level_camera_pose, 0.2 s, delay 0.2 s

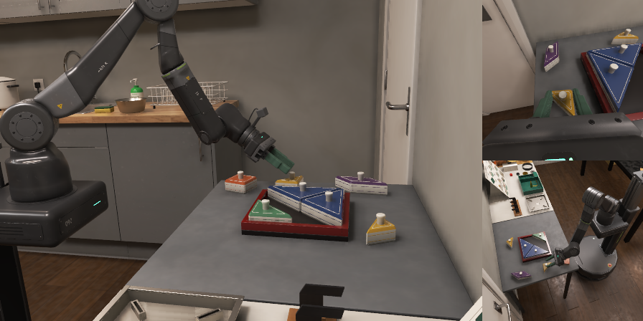R 115 316 1134, 76 59 -28, -34 0 -94, 40. Base. Camera 387, -1 25 97, 100 5 0
R529579534576559472466500406040 B500500500

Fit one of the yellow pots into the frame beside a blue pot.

R531583533576559472466500406030
